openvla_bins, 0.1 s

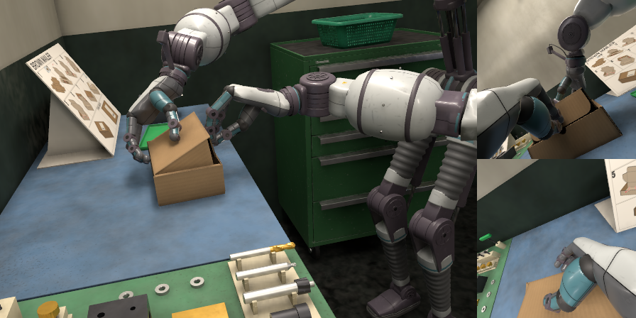R -174 -32 917, 31 81 -50, -86 46 22, 67, tips 25 14 153, 30 102 155, 6 101 154. L -54 -54 938, -67 75 4, 68 58 46, 0, tips 18 -47 153, 30 -58 153, 6 -62 153. Base. Camera 1243, -9 -92 -38

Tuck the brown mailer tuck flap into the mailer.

128 128 128 128 127 129 144 128 128 128 128 128 128 128 128 128 128 128 128 128 128 128 0 128 128 128 128 128 128 128 128 128 128 128 128
